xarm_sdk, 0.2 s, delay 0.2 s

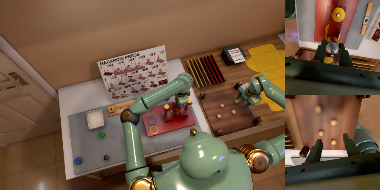R 385 -408 182, 0 0 -100, -97 -23 0, 50. L 462 -54 241, 0 0 -100, 100 -3 0, 29. Base. Camera 75 193 1240, 43 -6 -90, -26 -96 -5
right.set_servo_cartesian([385.0, -407.8, 181.9, -179.9, 0.2, -76.9])
right.set_gripper_position(390)
left.set_servo_cartesian([461.8, -54.3, 240.6, -179.9, 0.1, 88.1])
left.set_gripper_position(223)
base.move(0.0, 0.0, 0.0)

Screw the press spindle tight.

right.set_servo_cartesian([385.1, -407.4, 181.9, -180.0, 0.1, -76.9])
left.set_servo_cartesian([461.2, -54.1, 240.0, -179.9, -0.1, 49.0])
left.set_gripper_position(130)
base.move(0.0, -0.1, 0.0)
